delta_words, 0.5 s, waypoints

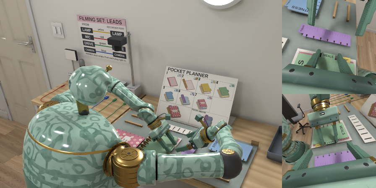R 141 848 1068, -69 58 43, 53 1 85, 110. L 84 898 1105, 54 77 -34, -54 1 -84, 53. Base. Camera 1739, -3 48 88, 100 7 0

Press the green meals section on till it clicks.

R left 40 down 6 away 27 close 29 L left 39 up 44 away 27 tipaway 0 open 40 B500500500
